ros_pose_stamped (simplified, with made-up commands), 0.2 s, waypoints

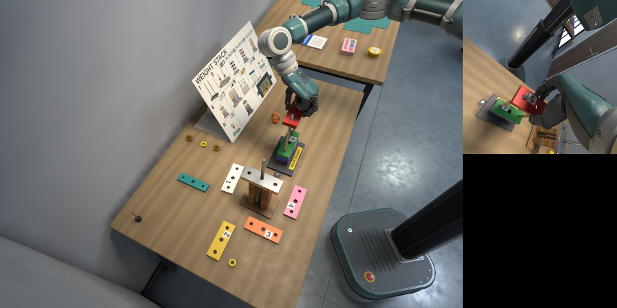R 465 -294 257, 7 12 -99, -81 58 1, 38, tips 15 12 125, 24 64 126, 6 65 126, -10 41 58, -20 38 54. Base. Camera 738 251 868, -6 -56 -82, -99 15 -4
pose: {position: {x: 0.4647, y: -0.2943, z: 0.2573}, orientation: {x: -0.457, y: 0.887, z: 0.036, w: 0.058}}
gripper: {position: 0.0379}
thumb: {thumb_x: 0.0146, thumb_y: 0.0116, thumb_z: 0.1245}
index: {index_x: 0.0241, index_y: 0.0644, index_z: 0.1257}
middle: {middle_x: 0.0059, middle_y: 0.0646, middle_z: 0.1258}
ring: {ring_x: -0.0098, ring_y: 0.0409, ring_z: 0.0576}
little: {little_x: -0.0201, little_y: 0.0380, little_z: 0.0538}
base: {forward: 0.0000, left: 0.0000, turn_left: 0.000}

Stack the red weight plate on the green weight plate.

pose: {position: {x: 0.4650, y: -0.2946, z: 0.2099}, orientation: {x: -0.457, y: 0.887, z: 0.035, w: 0.059}}
gripper: {position: 0.0229}
thumb: {thumb_x: 0.0177, thumb_y: 0.0474, thumb_z: 0.1164}
index: {index_x: 0.0217, index_y: 0.0465, index_z: 0.1195}
middle: {middle_x: 0.0053, middle_y: 0.0487, middle_z: 0.1189}
ring: {ring_x: -0.0100, ring_y: 0.0411, ring_z: 0.0570}
little: {little_x: -0.0193, little_y: 0.0379, little_z: 0.0542}
base: {forward: 0.0001, left: -0.0001, turn_left: 0.000}
